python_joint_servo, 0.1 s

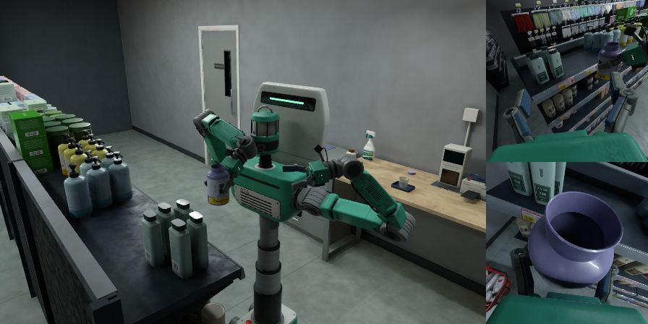R joints 151 -5 77 90 -90 -74 94, 463 120 553, 87 5 -50, 6 -100 1, 84. L joints 143 89 92 116 122 54 5, 390 398 645, 75 -65 -13, -64 -76 8, 116. Torso joints 418. Base. Camera 1288 1062 1109, -68 -65 -34, -69 72 -1
right.servo_j([2.629, -0.081, 1.336, 1.579, -1.569, -1.285, 1.633])
right.gripper.move(0.084)
left.servo_j([2.500, 1.546, 1.598, 2.016, 2.126, 0.951, 0.081])
left.gripper.move(0.116)
torso.move(0.418)
base.move(0.000, 0.000, 0.000)

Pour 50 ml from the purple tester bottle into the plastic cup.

right.servo_j([2.625, -0.067, 1.333, 1.588, -1.572, -1.279, 1.631])
right.gripper.move(0.074)
left.servo_j([2.497, 1.533, 1.594, 2.018, 2.116, 0.943, 0.091])
base.move(-0.048, 0.005, 0.066)
